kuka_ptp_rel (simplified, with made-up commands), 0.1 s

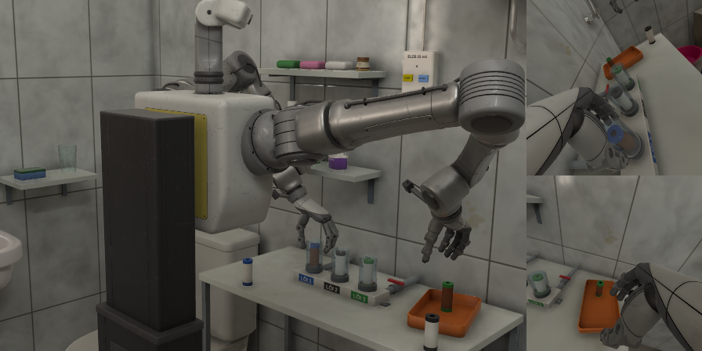R joints 79 104 -105 130 -135 22 -93, 454 -343 997, 7 38 -92, 99 -11 3, 58, tips 13 14 134, 25 88 135, 6 88 135, -11 88 132. L joints 102 42 -133 100 -145 -3 -113, 554 114 889, 0 0 -100, -39 92 0, 56, tips 13 -15 134, 25 -87 135, 7 -87 135, -11 -87 131. Torso joints 787. Base. Camera -858 -1099 1458, 69 70 -19, 71 -70 1

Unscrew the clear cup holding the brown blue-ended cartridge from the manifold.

R: GRIP(58.0)
L: GRIP(49.2)
L: SET_thumb({thumb_x 1.0, thumb_y -3.0, thumb_z 0.0})
L: SET_index({index_x 0.0, index_y 3.0, index_z 0.0})
L: SET_middle({middle_x 0.0, middle_y 3.0, middle_z 0.0})
L: SET_ring({ring_x 0.0, ring_y 3.0, ring_z 0.0})
